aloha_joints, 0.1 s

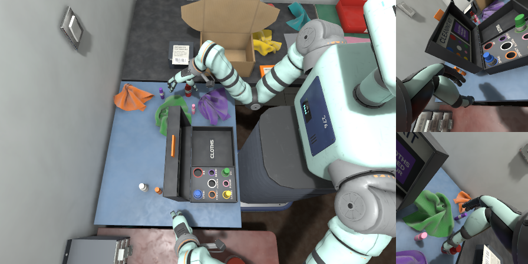R joints 28 -6 11 124 44 -136 43, 469 -221 152, 0 0 -100, 100 0 0, 81, tips 13 -10 103, 18 89 104, 3 90 105. L joints 25 50 -9 106 103 -94 -3, 463 270 119, 0 0 -100, -52 86 0, 36, tips 13 -15 104, 17 -63 105, 3 -63 105. Torso joints 268. Base. Camera 429 262 870, -2 -39 -92, -100 1 2
[0.431, 0.870, -0.150, 1.842, 1.797, -1.640, -0.055, 0.45, 0.013, -0.015, 0.104, 0.017, -0.063, 0.105, 0.003, -0.063, 0.105, 0.484, -0.100, 0.199, 2.168, 0.773, -2.365, 0.757, 1.00, 0.013, -0.010, 0.103, 0.018, 0.089, 0.104, 0.003, 0.090, 0.105, 0.268, 0.000, 0.000, 0.000]

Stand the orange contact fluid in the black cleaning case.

[0.536, 0.848, -0.190, 1.675, 1.905, -1.706, -0.229, 0.45, 0.013, -0.015, 0.104, 0.017, -0.063, 0.105, 0.003, -0.063, 0.105, 0.484, -0.100, 0.199, 2.168, 0.774, -2.366, 0.757, 1.00, 0.013, -0.010, 0.103, 0.018, 0.089, 0.104, 0.003, 0.090, 0.105, 0.268, 0.000, 0.000, 0.000]
